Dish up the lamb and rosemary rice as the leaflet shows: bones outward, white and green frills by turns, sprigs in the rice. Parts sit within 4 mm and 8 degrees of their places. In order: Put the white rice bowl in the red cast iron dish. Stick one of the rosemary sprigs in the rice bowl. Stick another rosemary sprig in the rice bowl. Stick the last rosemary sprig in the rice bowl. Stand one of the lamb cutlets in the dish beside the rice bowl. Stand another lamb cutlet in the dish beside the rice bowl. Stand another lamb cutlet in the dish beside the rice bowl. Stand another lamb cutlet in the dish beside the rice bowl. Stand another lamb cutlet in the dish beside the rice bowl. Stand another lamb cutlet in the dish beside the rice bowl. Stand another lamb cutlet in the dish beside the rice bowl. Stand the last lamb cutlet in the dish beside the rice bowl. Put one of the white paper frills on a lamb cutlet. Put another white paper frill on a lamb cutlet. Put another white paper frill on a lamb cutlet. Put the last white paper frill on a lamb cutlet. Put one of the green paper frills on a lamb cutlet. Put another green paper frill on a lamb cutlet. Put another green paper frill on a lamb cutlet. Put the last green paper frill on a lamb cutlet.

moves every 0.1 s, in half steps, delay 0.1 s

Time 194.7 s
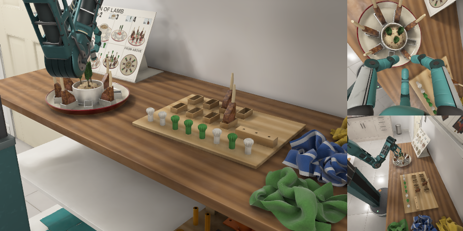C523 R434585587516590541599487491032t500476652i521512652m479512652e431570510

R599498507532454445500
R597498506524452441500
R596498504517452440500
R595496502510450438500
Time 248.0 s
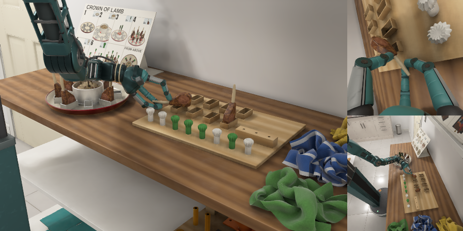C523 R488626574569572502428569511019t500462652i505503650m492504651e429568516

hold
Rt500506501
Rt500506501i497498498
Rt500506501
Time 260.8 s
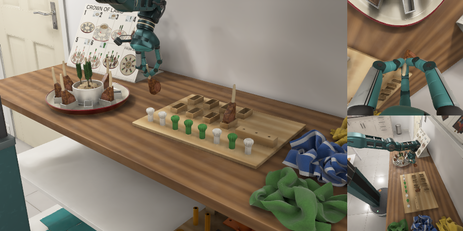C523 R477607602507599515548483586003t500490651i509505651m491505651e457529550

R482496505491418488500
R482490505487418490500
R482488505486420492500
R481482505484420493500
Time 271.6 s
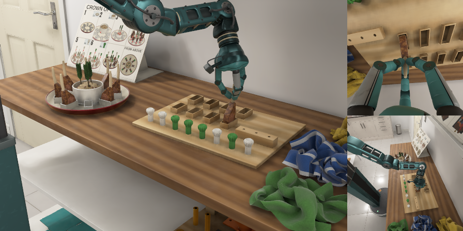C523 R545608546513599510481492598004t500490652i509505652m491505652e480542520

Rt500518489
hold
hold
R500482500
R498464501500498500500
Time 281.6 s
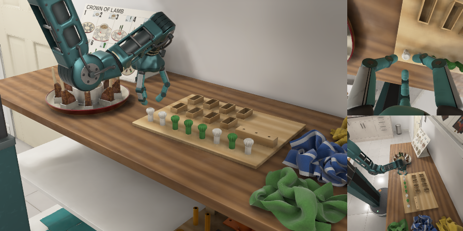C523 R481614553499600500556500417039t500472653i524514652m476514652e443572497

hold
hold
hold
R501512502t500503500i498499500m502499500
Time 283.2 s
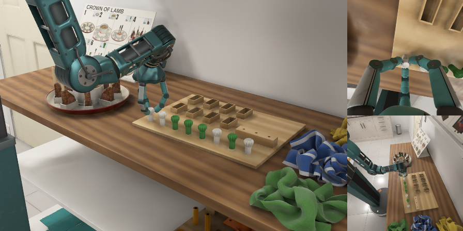C523 R481622554501600500556500417020t500483652i516509652m484510652e442573496

R500484500
R500468500
R496448506
R486434514500498500500
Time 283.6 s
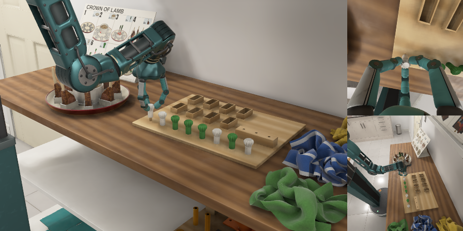C523 R481618554501600501556500417019t500484652i516509652m484509652e442573496

R469420536498496501500
R449416556499494503500
R434416573499494503500
R425424578
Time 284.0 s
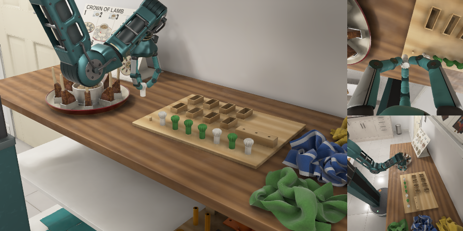C523 R474601562500600500558500419019t500484652i516509652m484509652e444571501

R420428580501498502500
R418434581
R422444575501502502500
R430460568500506500500
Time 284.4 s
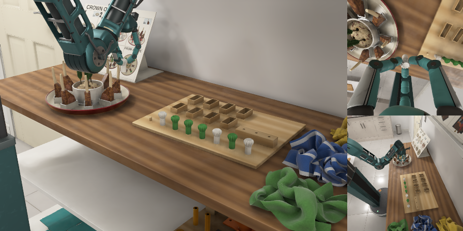C523 R457587579500600500559500420019t500484652i516509652m484509652e443567514

R444484554502506499500
R459504539
R480524521503502501500
R492530507
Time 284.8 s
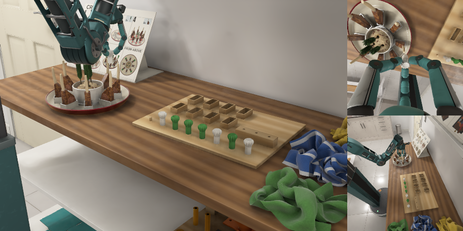C523 R447584589500600501557500418019t500484652i516509652m484509652e439564522

R498524501
R500508500500500500500
hold
hold
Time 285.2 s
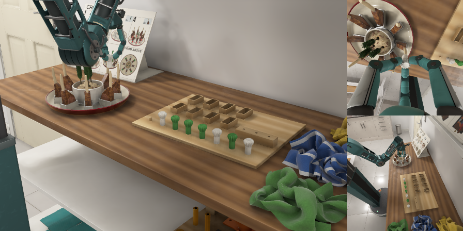C523 R446588589500600501556501417019t500484652i516509652m484509652e438565520

hold
R500504500494500496500
R499506503487500494500
R499508503490500495500
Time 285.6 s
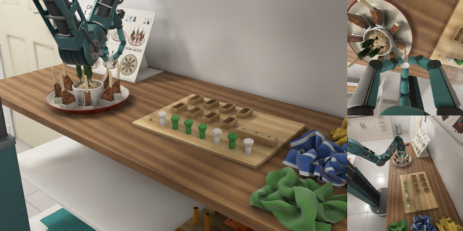C523 R446589589501600498556498417019t500484652i516509652m484509652e438565521

R499510503
R500514500
R499512498
R501512497
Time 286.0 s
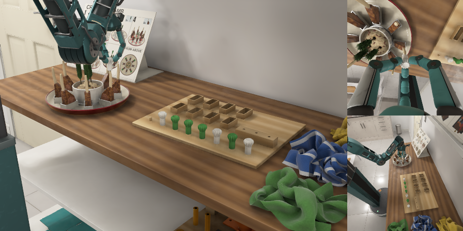C523 R446591590503600495556494417019t500484652i516509652m484509652e438564522

R500512500t500507498
R501512502
R499512503
R500512500
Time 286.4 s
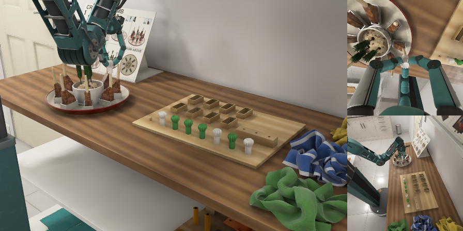C523 R446593590503600495556494417019t500483652i516509652m484509652e437565521

R499512498
R499512498
R500512500
R500512500
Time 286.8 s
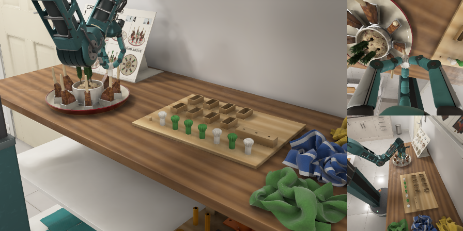C523 R446596589503600495556494417019t500483653i516509652m484509652e437565520

R500508500
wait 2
Ri491495495m509495495
Rt500503498i496498498m504498498
Rt500499500i501500500m499500500
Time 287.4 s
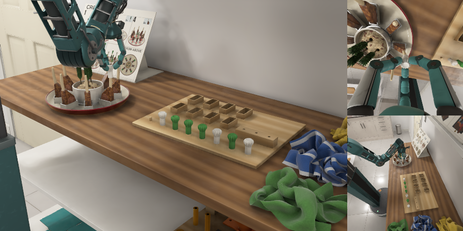C523 R446597589503600495556494417019t500483653i516509652m484509652e437566520

hold
Rt500498500i501501500m499501500
Rt500498500i502501500m498501500
Rt500496500i503502500m497502500
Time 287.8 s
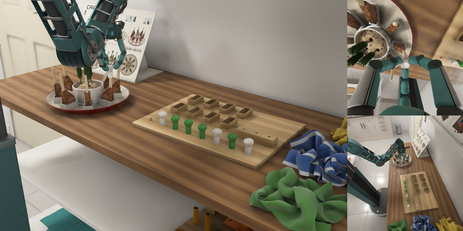C523 R446597589503600495556494417023t500482653i518510652m482510652e437566520

Rt500494500i504502500m496502500
Ri502501500m498501500
hold
hold
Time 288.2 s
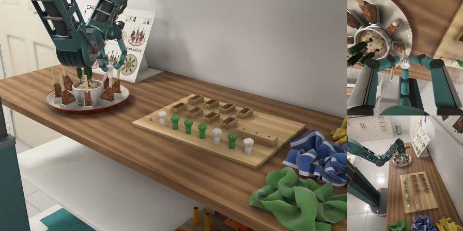C523 R446597589503600495556494417032t500476653i521512652m479512652e437566520

hold
R500482500t500497500i504502500m497502500
R504464499
R513452491t500497500
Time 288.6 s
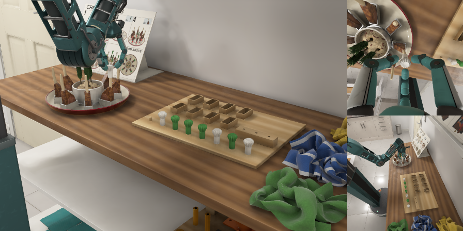C523 R446595589503600495556494417035t500474653i522513652m478513652e437565520

R527454477503502503500
R550470457504504505500
R568492437502504506500
R583516421500504506500
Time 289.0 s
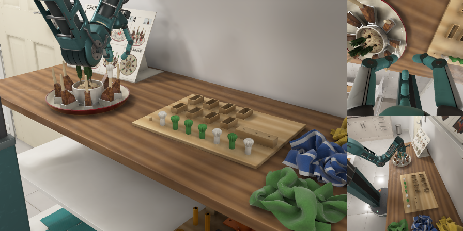C523 R453588584501600497555497416040t500472653i525514652m476514652e440565520

R592532411498506505500
R594544406499508503500
R594550406500510500500
R591556407501514497500
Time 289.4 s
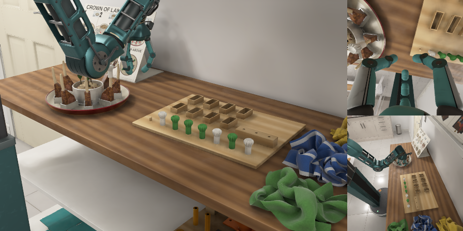C523 R472594565497600498551499414040t500472653i525514652m476514652e446569508

R586562411503514497500
R570572426502512495500
R554574445502510495500
R531566469
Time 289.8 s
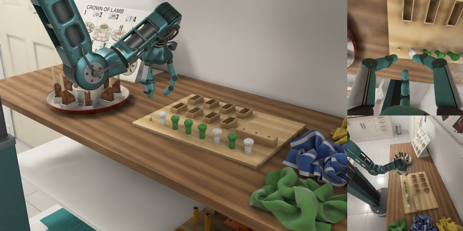C523 R488608549499600500543500410040t500472653i525514652m476514652e446572497

R515550488499504498500
R503530497499502498500
hold
hold
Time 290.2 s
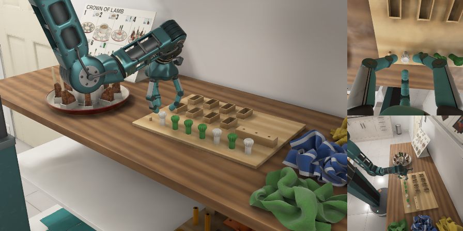C523 R491617546500600500541500409040t500472653i525514652m476514652e444573494

hold
R501510502t500505500i496498500m504498500
R501520502
R501526502499498498500t500505500
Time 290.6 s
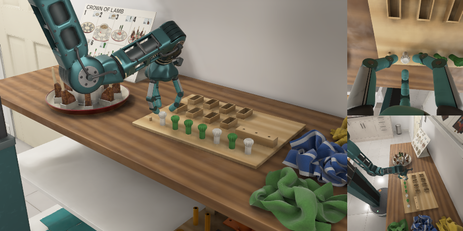C523 R491618546500600500541500409036t500474653i523513652m477513652e444573494

R500522500t500505500i496498500m504498500
R500514500500500500500t500505500i496498500m504498500
Rt500505500i496498500m504498500
Rt500505500i496498500m504498500
